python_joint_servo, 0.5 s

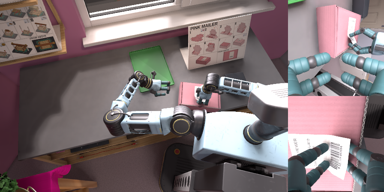R joints 65 -1 -91 87 -117 88 82, 361 102 871, 3 0 -100, -99 -12 -3, 28, tips 19 -20 131, 19 24 131, -19 21 131, -19 -20 131. L joints -45 69 22 106 -52 66 -98, 342 305 915, 12 -82 -56, 7 -56 83, 15, tips 19 16 109, 19 -16 109, -19 -16 109, -19 16 109. Torso joints 740. Base. Camera -185 318 1956, 41 10 -91, 23 -97 -1
right.servo_j([1.134, -0.021, -1.581, 1.510, -2.036, 1.542, 1.424])
right.gripper.move(0.028)
right.move_thumb(0.019, -0.020, 0.131)
right.move_index(0.019, 0.024, 0.131)
right.move_middle(-0.019, 0.021, 0.131)
right.move_ring(-0.019, -0.020, 0.131)
left.servo_j([-0.779, 1.209, 0.382, 1.849, -0.909, 1.160, -1.705])
left.gripper.move(0.015)
left.move_thumb(0.019, 0.016, 0.109)
left.move_index(0.019, -0.016, 0.109)
left.move_middle(-0.019, -0.016, 0.109)
left.move_ring(-0.019, 0.016, 0.109)
torso.move(0.740)
base.move(0.000, 0.000, 0.000)

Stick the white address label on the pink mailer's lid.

right.servo_j([1.125, -0.020, -1.574, 1.504, -2.010, 1.549, 1.412])
right.gripper.move(0.044)
right.move_thumb(0.019, -0.031, 0.131)
right.move_index(0.019, 0.030, 0.131)
right.move_middle(-0.019, 0.027, 0.131)
right.move_ring(-0.019, -0.028, 0.131)
left.servo_j([-0.775, 1.211, 0.378, 1.846, -0.907, 1.160, -1.706])
